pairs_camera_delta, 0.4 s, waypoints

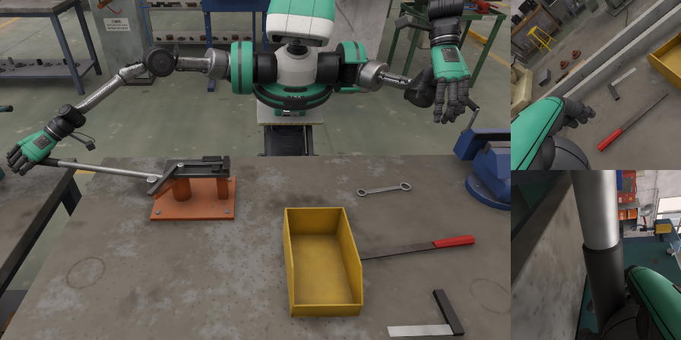R -730 -5 1031, -73 55 41, -12 48 -87, 20, tips 17 30 124, 21 64 125, 4 65 125, -12 65 122, -27 67 109. L 424 -156 790, -1 78 63, -2 -63 78, 96, tips 15 12 123, 21 -106 124, 4 -106 125, -13 -107 122, -28 -104 102. Camera 707, 0 -77 -64

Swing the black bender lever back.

R: position x=+3 y=+9 z=-10 rotation rx=+1.3 ry=+1.1 rz=+0.8 grip=-15 thumb thumb_x=-1 thumb_y=+23 thumb_z=-7 index index_x=+0 index_y=+0 index_z=+0 middle middle_x=+0 middle_y=+0 middle_z=+0 ring ring_x=+0 ring_y=+0 ring_z=+0 little little_x=+0 little_y=+0 little_z=+0 | L: position x=+0 y=+0 z=+0 rotation rx=+0.1 ry=+0.0 rz=+0.0
